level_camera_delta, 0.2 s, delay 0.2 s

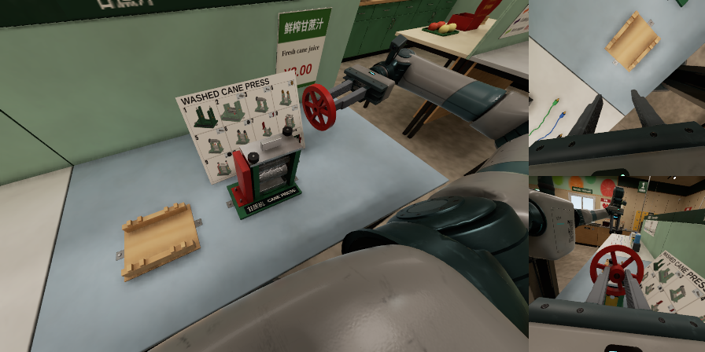R 159 257 433, -86 18 -47, -48 0 88, 31. L -430 250 61, 0 100 0, 97 0 -23, 63. Base. Head -26 52. Camera 1378, 0 79 61, 100 0 0

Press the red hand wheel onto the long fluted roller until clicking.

R501571501494503513469 L500500500500500500500 B500500500 E500500
